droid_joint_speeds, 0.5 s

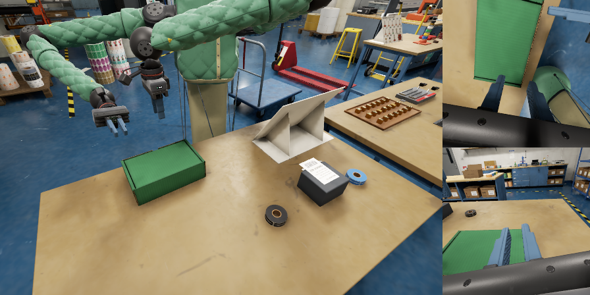R joints 58 82 -82 129 -34 -21 100, 689 -335 194, 86 49 -16, 51 -85 16, 19. L joints 108 8 -107 99 106 -74 22, 664 -202 250, 1 0 -100, -90 -43 -1, 37. Torso joints 681. Base. Camera 1326 -67 611, -78 9 -62, 10 99 1

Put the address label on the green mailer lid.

[0.36, -0.44, -0.34, 0.00, 0.28, -0.11, -0.79, 0.80, 0.00, 0.04, 0.03, -0.38, 0.08, -0.15, -0.37, 0.88, -0.004, 0.000, 0.000, -0.004]
